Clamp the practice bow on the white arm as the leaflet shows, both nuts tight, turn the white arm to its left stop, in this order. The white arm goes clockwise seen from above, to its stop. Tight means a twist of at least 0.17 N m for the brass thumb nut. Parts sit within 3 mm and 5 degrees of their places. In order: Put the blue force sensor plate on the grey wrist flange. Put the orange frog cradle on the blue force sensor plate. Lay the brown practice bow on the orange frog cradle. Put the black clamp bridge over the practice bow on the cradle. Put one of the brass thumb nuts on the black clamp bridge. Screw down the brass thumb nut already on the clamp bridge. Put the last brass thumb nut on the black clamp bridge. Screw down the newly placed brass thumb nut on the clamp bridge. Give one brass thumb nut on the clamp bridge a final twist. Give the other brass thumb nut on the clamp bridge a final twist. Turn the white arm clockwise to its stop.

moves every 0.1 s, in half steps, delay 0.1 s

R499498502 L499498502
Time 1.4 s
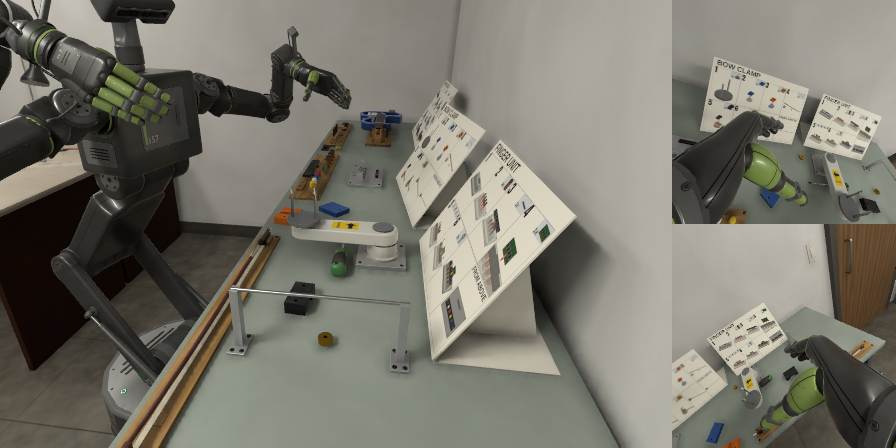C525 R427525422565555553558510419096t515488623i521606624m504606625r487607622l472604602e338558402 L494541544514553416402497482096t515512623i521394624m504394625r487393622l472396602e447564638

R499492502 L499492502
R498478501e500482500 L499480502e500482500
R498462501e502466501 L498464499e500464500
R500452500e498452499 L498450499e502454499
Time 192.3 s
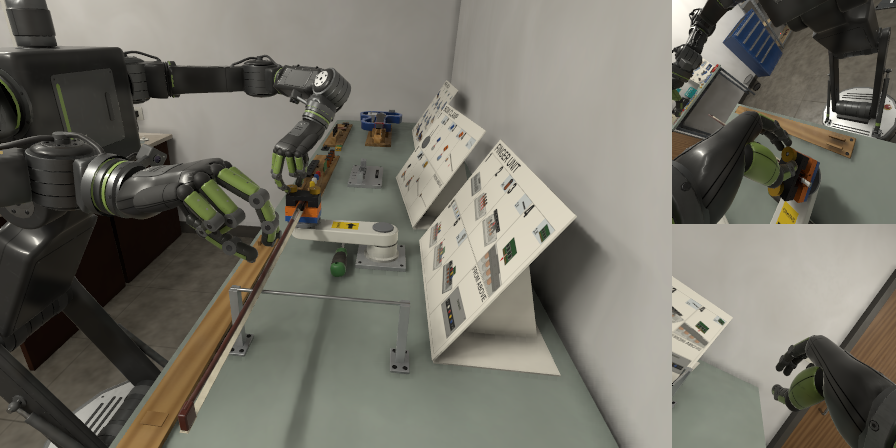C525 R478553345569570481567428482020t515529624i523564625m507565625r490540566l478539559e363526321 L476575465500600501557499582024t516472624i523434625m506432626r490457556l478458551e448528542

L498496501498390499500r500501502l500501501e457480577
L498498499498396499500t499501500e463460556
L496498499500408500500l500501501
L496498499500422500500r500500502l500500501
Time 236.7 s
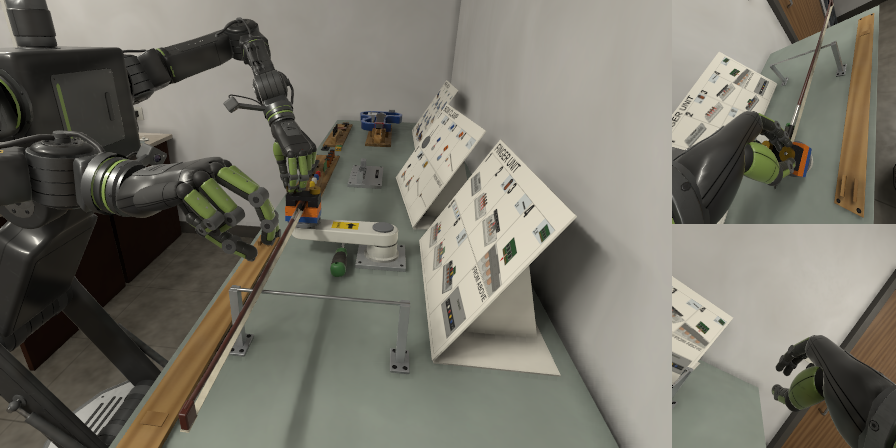C525 R478553345569570481567428482020t515529624i523564625m507565625r490540566l478539559e363526321 L476576464500600500443500582016t516467623i524438624m506435625r490460561l479460555e438505553

Lt501482494i499507498m499511496r500500497l500500498
Ll500500498
Lr500499497l500500498
hold
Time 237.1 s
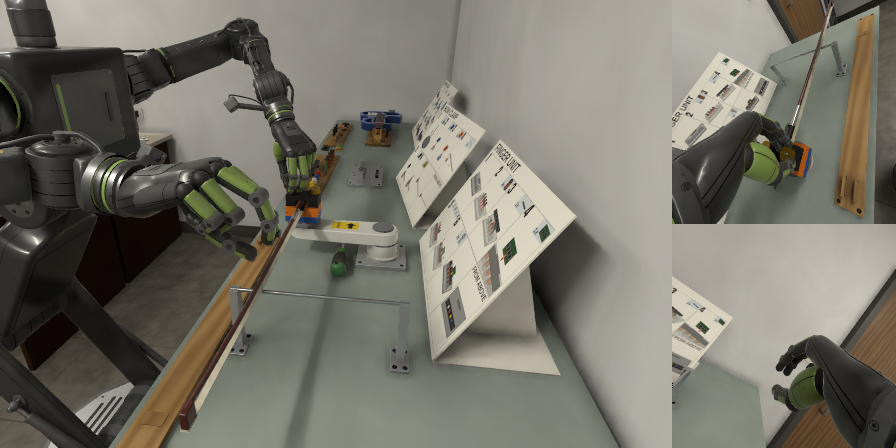C525 R478553345569570481567428482020t515529624i523564625m507565625r490540566l478539559e363526321 L476576464500600500443501582016t516467624i524438624m506436625r491459558l479460552e438505553

L500496500
Lr499499499l500499499
hold
Lt502478491i498508497m500512495r499499499
Lt502475490i498509497m500513495r500499499l500499499
L499496502500506500500t503473488i498511496m500514494
L499496502500516500500
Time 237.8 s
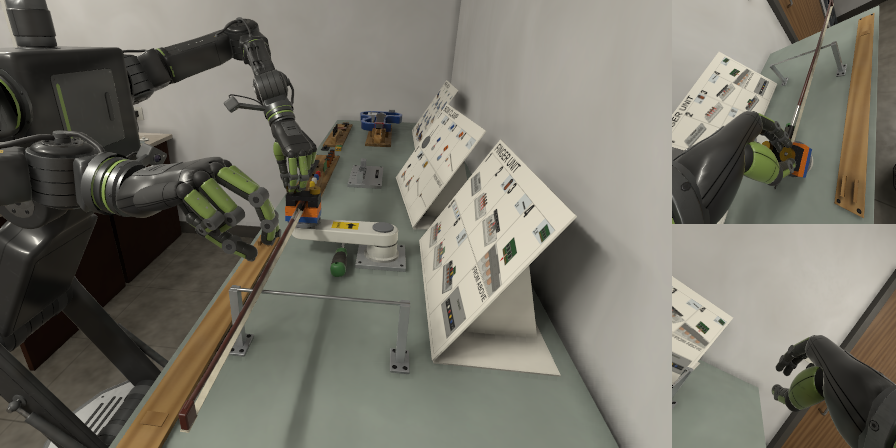C525 R478553345569570481567428482020t515529624i523564625m507565625r490540566l478539559e363526321 L476576464500600500444500583015t516467624i523438624m506436625r490458556l478458551e438505553

L499496502500524500500t502476491i499509497m499513495r500499500
L499496502500526500500t501475490i499510497m499514494
L500498500498526499500t500474489i498511496
L499498502499526498500t499476491i498510497m500512495
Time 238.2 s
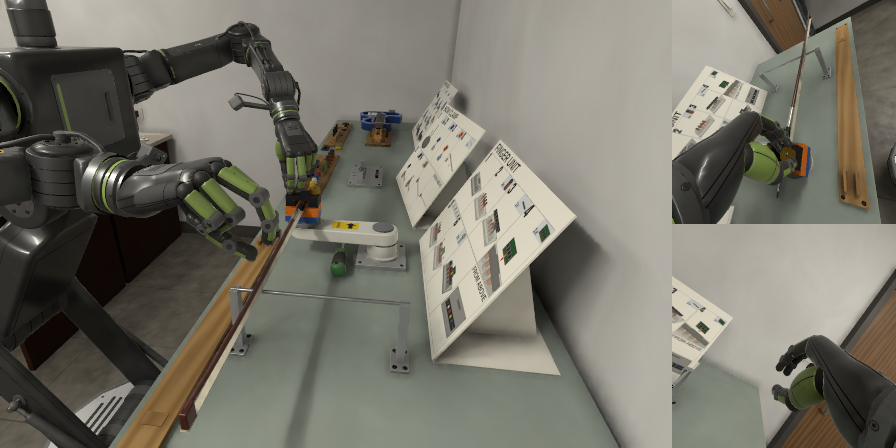C525 R478553345569570481568428482020t515529624i523564625m507565625r490540566l478539559e363526321 L476576464500600500461500592015t519467624i523438624m506438625r490457556l478458551e439509554

L499498502501526498500t498473488i498511496m500512494
L498498501500526500500
L498498499500520500500t496474489i499513496
L498498499500510500500t495474489
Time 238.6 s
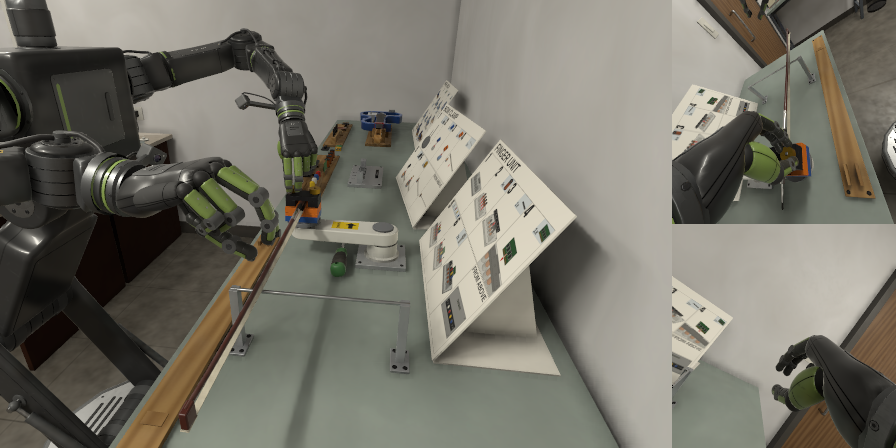C525 R478553345569570481568428482020t515529624i523564625m507565625r490540566l478539559e363526321 L476576464500600500478500598014t521466624i523437625m505438624r490457556l478458551e440513554

L498498501500504500500
Lt493474489m500511495
hold
L498498499500506500500t492474489
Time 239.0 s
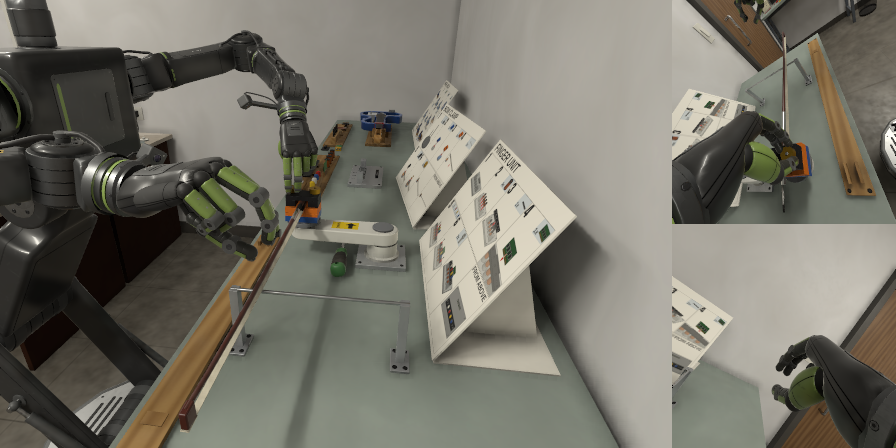C525 R478553345569570481567428482020t515529624i523564625m507565625r490540566l478539559e363526321 L476576464500600500479500598014t521466624i524437625m505438624r490457556l478458551e440513554

L498498499500516500500
L498498501500522500500
L498498501500524500500t490474488
L498498499500520500500
